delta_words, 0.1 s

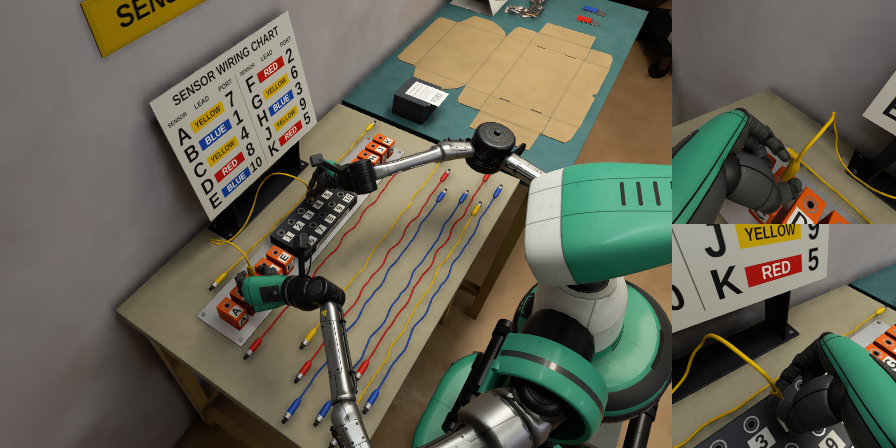R -48 877 813, -53 85 -1, -2 -1 100, 1, tips 19 34 124, 17 56 125, 7 45 62, -10 43 56, -22 42 51. L -167 863 559, -31 60 74, 93 2 37, 11, tips 15 -28 125, 15 -65 126, 7 -43 74, -10 -40 66, -21 -39 59. Base. Camera 1805, 1 78 63, 100 -2 0

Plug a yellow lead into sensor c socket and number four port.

R left 1 down 17 away 1 tipright 1 close 1t501528488i505473486m500500500r500499500l500500500 L left 3 down 2 away 2 tipaway 0 open 1t500500500i500500500m500500500r500500500l500500500 B500500500
